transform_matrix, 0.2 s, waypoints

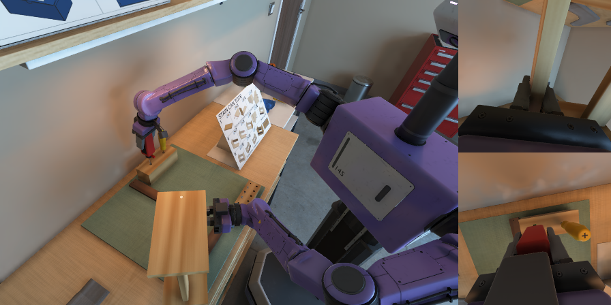R 610 -558 206, 15 -21 -97, -79 -61 0, 46. L 553 -167 219, 95 -31 -2, 31 95 2, 20. Base. Camera 653 204 874, -35 -62 -70, -91 41 9
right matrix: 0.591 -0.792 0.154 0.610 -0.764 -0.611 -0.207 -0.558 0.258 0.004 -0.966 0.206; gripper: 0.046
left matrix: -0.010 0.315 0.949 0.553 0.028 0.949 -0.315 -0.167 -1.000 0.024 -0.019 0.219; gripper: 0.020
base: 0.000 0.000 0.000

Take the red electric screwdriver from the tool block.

right matrix: 0.589 -0.793 0.157 0.608 -0.764 -0.610 -0.211 -0.557 0.263 0.004 -0.965 0.275; gripper: 0.036
left matrix: 0.001 0.316 0.949 0.551 0.047 0.948 -0.315 -0.166 -0.999 0.045 -0.014 0.222; gripper: 0.000
